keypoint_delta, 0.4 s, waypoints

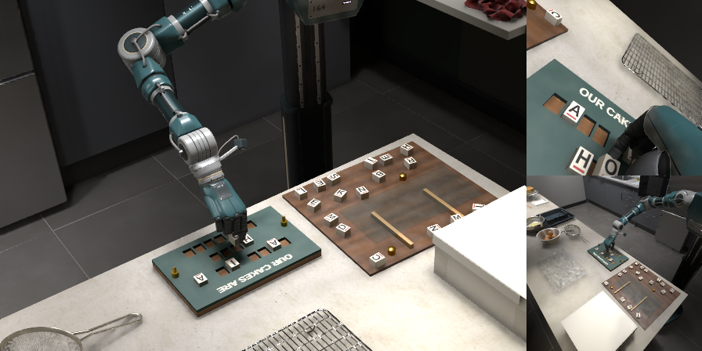R -148 1207 1515, 1 100 0, 55 -1 -84, 13, tips 15 26 124, 15 64 125, 7 45 63, -11 43 56, -22 41 51. Base. Camera 1268, -4 57 82, 100 7 0

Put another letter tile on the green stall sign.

R500514499507500489493500511t501513497i502487496m500500500r500500500l500500500 B500500500
